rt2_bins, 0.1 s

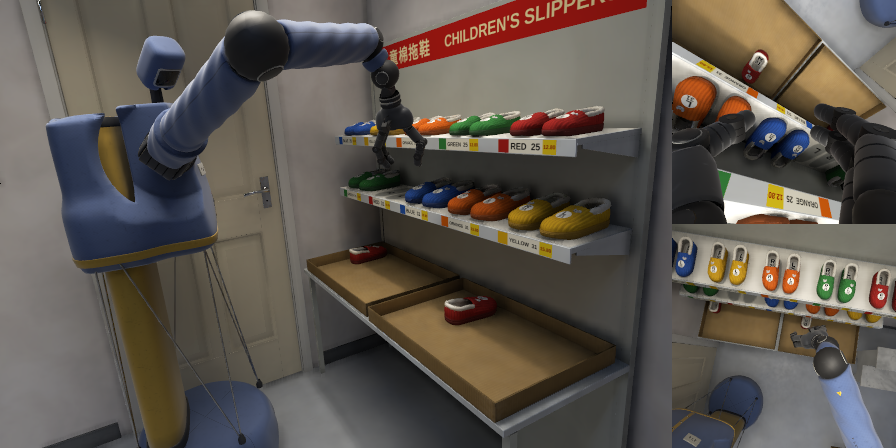R 744 -396 575, 26 22 -94, -65 76 0, 72, tips 0 -48 176, 15 47 178, -15 46 178. Base. Camera 171 -1548 729, 27 93 -26, 95 -31 -9

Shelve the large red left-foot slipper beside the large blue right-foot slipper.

0 126 142 115 125 132 143 135 128 128 128 128 128 128 128 128 128 128 128 128
